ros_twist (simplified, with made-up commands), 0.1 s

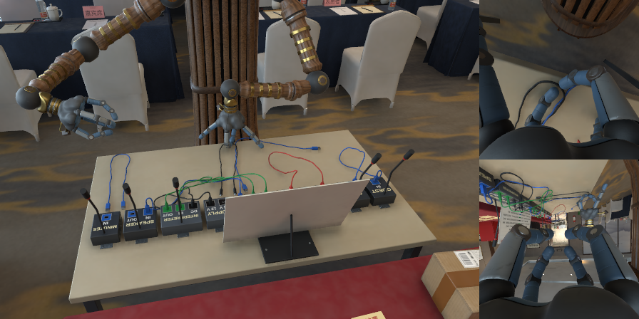R 529 -528 253, 10 90 -42, -59 40 70, 37, tips 0 -28 179, 29 0 179, 0 29 179, -29 0 179. L 375 -49 0, 0 0 -100, -90 43 0, 9, tips 0 14 162, 146 0 158, 0 -14 162, -146 0 157. Base. Camera 1774 -275 965, -79 15 -60, 19 98 0

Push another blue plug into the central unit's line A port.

right_twist: {linear: {x: 0.000, y: 0.000, z: 0.000}, angular: {x: 0.00, y: 0.00, z: 0.00}}
right_gripper: {position: 0.038}
right_thumb: {thumb_x: 0.000, thumb_y: 0.000, thumb_z: 0.000}
right_index: {index_x: 0.000, index_y: 0.000, index_z: 0.000}
right_middle: {middle_x: 0.000, middle_y: 0.000, middle_z: 0.000}
right_ring: {ring_x: 0.000, ring_y: 0.000, ring_z: 0.000}
left_twist: {linear: {x: 0.000, y: 0.000, z: 0.000}, angular: {x: 0.00, y: 0.00, z: 0.00}}
left_gripper: {position: 0.003}
left_thumb: {thumb_x: 0.000, thumb_y: -0.022, thumb_z: 0.001}
left_index: {index_x: 0.000, index_y: 0.000, index_z: 0.000}
left_middle: {middle_x: 0.000, middle_y: 0.018, middle_z: 0.002}
left_ring: {ring_x: 0.000, ring_y: 0.000, ring_z: 0.000}
cmd_vel: {linear: {x: 0.000, y: 0.000}, angular: {z: 0.00}}
